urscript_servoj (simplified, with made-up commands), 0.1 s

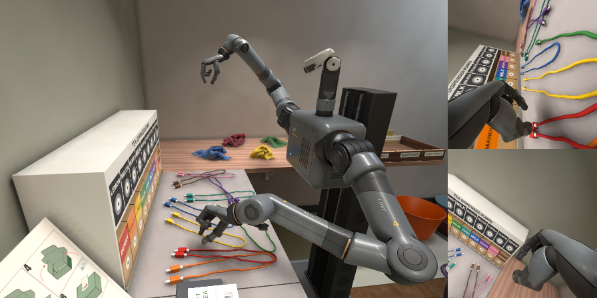R joints 100 114 -53 112 110 -83 30, 462 -347 503, 14 7 -99, 99 2 14, 10, tips 17 27 123, 25 64 124, 6 43 75, -13 40 67. L joints -6 60 -16 135 39 -39 -31, 522 227 58, 65 9 -76, -33 93 -17, 13, tips 17 -26 123, 25 -66 125, 6 -44 75, -13 -40 66. Torso joints 554. Base. Camera 537 851 567, -12 -94 -33, -99 13 1
right: servoj([1.7417, 1.9948, -0.9233, 1.9526, 1.9170, -1.4563, 0.5212])
right: rq_move(228)
right: set_thumb([0.017, 0.027, 0.123])
right: set_index([0.025, 0.064, 0.124])
right: set_middle([0.006, 0.043, 0.075])
right: set_ring([-0.013, 0.040, 0.067])
left: servoj([-0.1052, 1.0425, -0.2844, 2.3644, 0.6744, -0.6827, -0.5405])
left: rq_move(221)
left: set_thumb([0.017, -0.026, 0.123])
left: set_index([0.025, -0.066, 0.125])
left: set_middle([0.006, -0.044, 0.075])
left: set_ring([-0.013, -0.040, 0.066])
set_torso([0.554])
set_base([0.000, 0.000, 0.0000])

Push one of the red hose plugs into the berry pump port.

right: servoj([1.7419, 1.9957, -0.9232, 1.9537, 1.9173, -1.4557, 0.5215])
right: rq_move(222)
right: set_thumb([0.017, 0.026, 0.124])
right: set_index([0.026, 0.067, 0.125])
left: servoj([-0.0466, 0.9860, -0.3216, 2.2848, 0.6419, -0.6612, -0.5451])
left: set_index([0.025, -0.067, 0.125])
left: set_middle([0.006, -0.044, 0.076])
set_base([0.000, 0.000, -0.0002])
